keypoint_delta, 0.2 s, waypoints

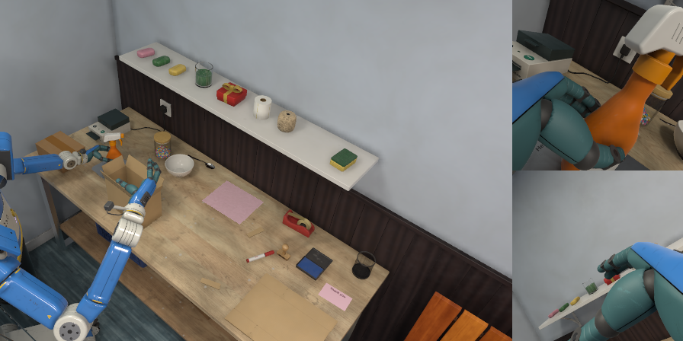R -288 996 1078, -50 3 87, 81 -35 47, 96, tips 15 -12 123, 21 106 124, 4 106 125. L -575 1525 1753, 92 39 9, 9 2 -100, 44, tips 18 -13 124, 21 -72 126, 4 -71 125. Base. Camera 2382, 7 66 75, 99 -10 0

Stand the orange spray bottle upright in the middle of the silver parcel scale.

R500500502 L498505500499501515501503485t500485499i500510498m500504499 B500500500
